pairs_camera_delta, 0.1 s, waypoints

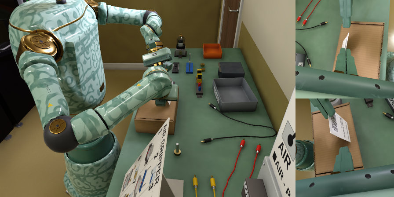R 62 3 852, 17 24 96, 98 4 -19, 0. L 60 -73 912, 22 97 -5, -89 23 39, 0. Base. Camera 642, -7 -81 -58

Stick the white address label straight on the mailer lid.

R: position x=+0 y=-1 z=+1 rotation rx=-0.3 ry=+0.0 rz=+0.4 grip=+1 | L: position x=-26 y=+21 z=+22 rotation rx=+0.0 ry=+0.0 rz=-0.1 grip=+1 | base forward=+0 left=+0 turn_left=+0.0
